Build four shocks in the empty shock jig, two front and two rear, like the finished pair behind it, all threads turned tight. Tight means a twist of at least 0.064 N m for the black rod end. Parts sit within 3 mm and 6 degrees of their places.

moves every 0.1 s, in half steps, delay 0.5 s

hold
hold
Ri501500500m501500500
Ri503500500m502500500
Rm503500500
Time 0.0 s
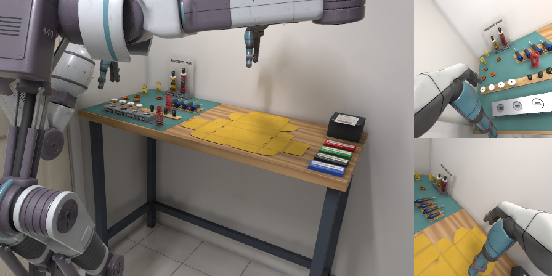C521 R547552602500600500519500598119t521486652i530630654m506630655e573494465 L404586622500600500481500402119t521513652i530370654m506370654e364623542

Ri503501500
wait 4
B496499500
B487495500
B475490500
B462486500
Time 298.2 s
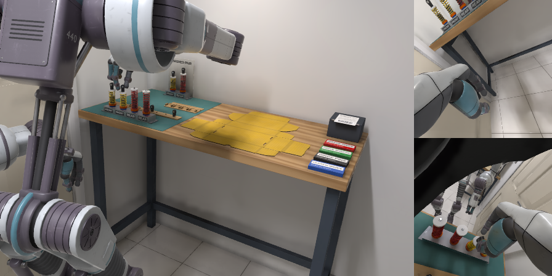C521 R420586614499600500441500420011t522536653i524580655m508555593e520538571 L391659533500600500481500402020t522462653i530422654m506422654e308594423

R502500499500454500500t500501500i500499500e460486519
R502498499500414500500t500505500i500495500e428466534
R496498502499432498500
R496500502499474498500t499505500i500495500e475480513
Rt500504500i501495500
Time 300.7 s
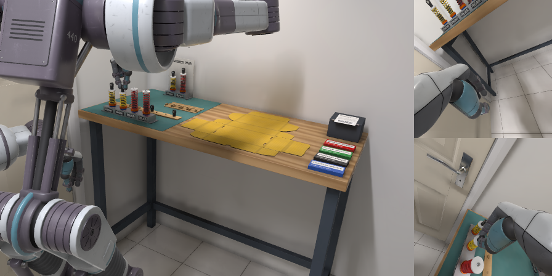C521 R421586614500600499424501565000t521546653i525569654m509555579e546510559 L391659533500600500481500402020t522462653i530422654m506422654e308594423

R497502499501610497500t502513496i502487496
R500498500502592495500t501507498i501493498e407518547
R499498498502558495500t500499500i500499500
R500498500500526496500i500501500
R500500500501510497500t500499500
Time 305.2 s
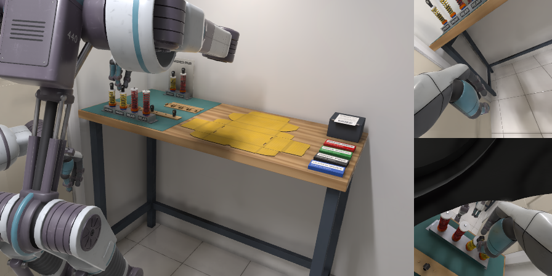C521 R420586613498600500465499406008t522538653i523578655m509554593e515536573 L391659533500600500481500402020t522462653i530422654m506422654e308595423

R502500499499614503500t500505498i500494498m500500499
R501500502502610504500t501512496i502487496m500500496
R500500500502604504500t502517494i503483494e590466452
R500498500502590504500t502517494i503484494m500500496e572422466
R502498499502576504500t502517494i503484494m500500496e554420473
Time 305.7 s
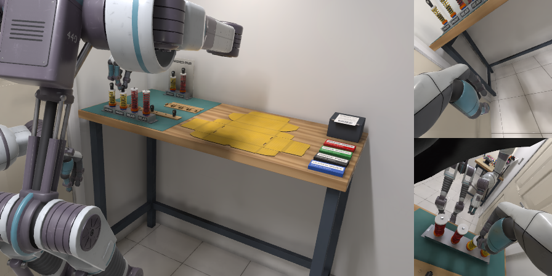C521 R420586614501600500436501423000t521543653i524572655m509554593e519532573 L391659533500600500481500402020t522462653i530422654m506422654e308595423

R502498499502570504500t502518494i503483493m500500496
R502498499501568502500m500500496
R502498499501566502500m500500496
R500498500503564501500
R500500500503564501500t501516494i502484494m500500496e500490500
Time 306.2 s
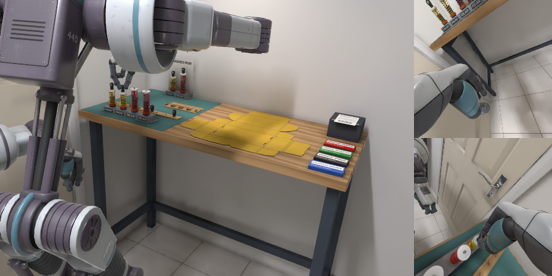C521 R420586614501600500400501503000t522546652i525569654m509555588e541526562 L391659533500600500481500402020t522462653i530422654m506422654e308595423

R500498500502568499500
R498498501502574499500
R498498501503578501500t501515495i502485494m500501498e472518520
R498498501503588501500
R498498501502598499500e431518543
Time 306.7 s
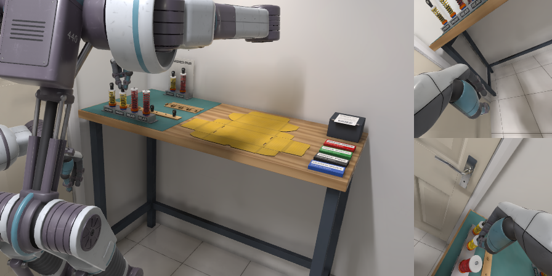C521 R421586614500600499419500559000t522546652i525569654m509555582e547516558 L391659533500600500481500402020t522462653i530422654m506422654e308595423

R498498501501608497500
R498498501501608497500t501512496i502488496e395522554
R497500499503580497500t501505499i501495499
R498496501503544497500t500499500i500501500
R500498500501518497500
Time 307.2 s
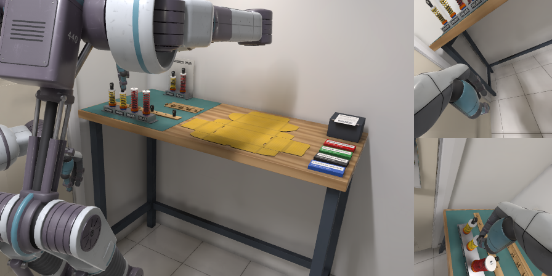C521 R421587614499600499478501598000t522546652i524569654m509556579e542520562 L391659533500600500481500402020t522462653i530422654m506422654e308595423

hold
Rt500500499i500501500
Rt500498500i499502500
Rt500493500i499507500m500500502
Rt500492501i499507500m500496505
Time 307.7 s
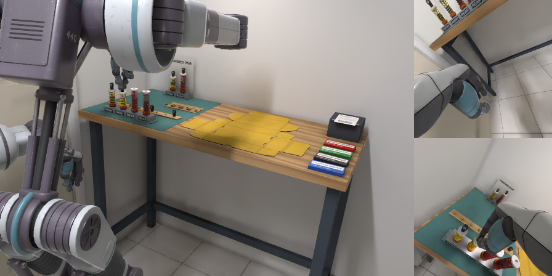C521 R421586614499600500544501590000t522544653i524571655m509556579e524525572 L391659533500600500481500402020t522462653i530422654m506422654e308594423

Rt500494500m500500507
Rt500498500m500497507
Rm500503506
R500500500500486500500m500500507
R500500500500448500500m500502505e550478479
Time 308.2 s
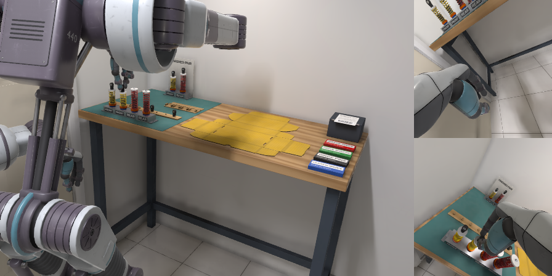C521 R421586614499600500545500590005t522540653i524575655m509556580e522525572 L391659533500600500481500402020t522462653i530422654m506422654e308594423

R502500499500414500500
R504498498500400500500m500500502e592474451
R502498499499398503500
R500498500499404503500e570480454
R498500501499410503500
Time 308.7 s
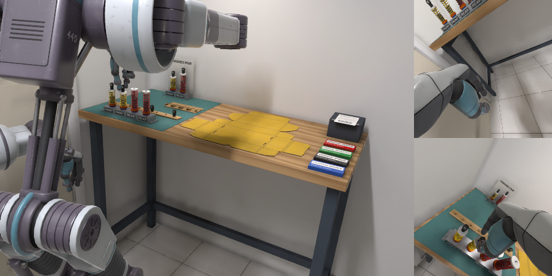C521 R421586614500600500537500593010t522536653i523579655m509554590e523525572 L391659533500600500481500402020t522462653i530422654m506422654e308594423

R498498501500420504500e534460477
R499502498497428503500
R500498500499434503500
R498498501499436503500
R498500501497438503500
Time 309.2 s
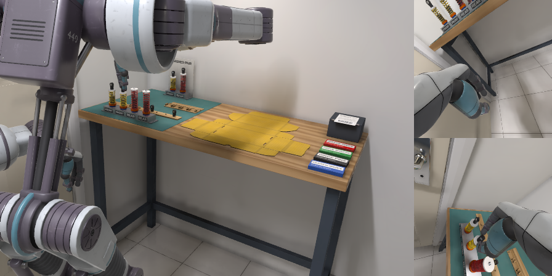C521 R421586614502600500453501588010t522536653i523579655m509554593e542518562 L391659533500600500481500402020t522462653i530422654m506422654e308594423

R498500501497438503500
R498500501498434501500e482576509
R497500499498426501500e466618512
R497502499498420501500e449626517
R498500501498412501500
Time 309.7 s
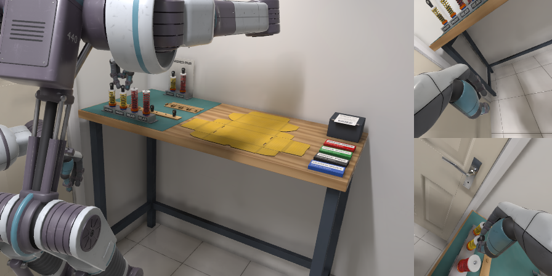C521 R421586614501600501410500543010t522537653i523579655m509554593e547512559 L391659533500600500481500402020t522462653i530422654m506422654e308595423

R497502499497404499500
R496498500499398498500
R495500498499404498500
R497500499498438496500
hold
